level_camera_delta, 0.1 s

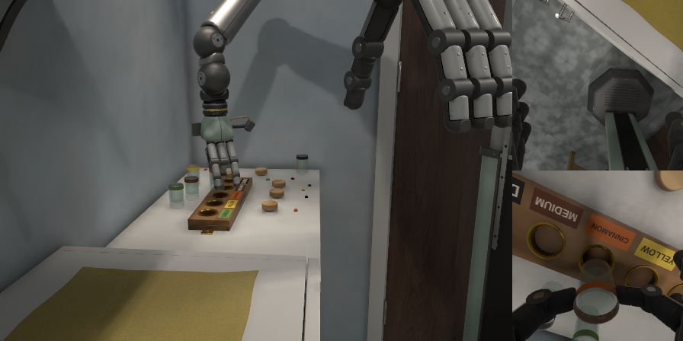R -99 281 1077, 0 100 1, 36 1 -93, 29, tips 0 -26 128, 23 77 145, 0 21 130, -23 78 145. L 129 38 391, 0 100 0, -41 0 91, 126, tips 0 76 145, 23 -74 147, 0 -74 147, -23 -74 147. Base. Camera 360, 0 25 97, 100 2 0

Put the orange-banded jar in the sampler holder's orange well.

R507503502499500500485t500507497i500501500m500488495r500501500 L500500500500500500500 B500500500
